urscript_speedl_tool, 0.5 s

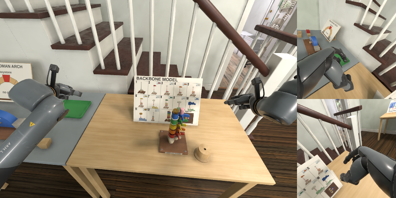R 370 370 438, -42 65 64, 88 12 46, 19, tips 17 22 123, 26 71 125, 6 44 75, -13 40 66. L -326 338 465, 43 64 64, 88 -11 -47, 26, tips 17 -17 108, 27 -76 110, 6 -44 75, -13 -41 66. Base. Head 3 39. Camera 1422, 0 63 77, 100 0 0

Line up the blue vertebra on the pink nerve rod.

halt
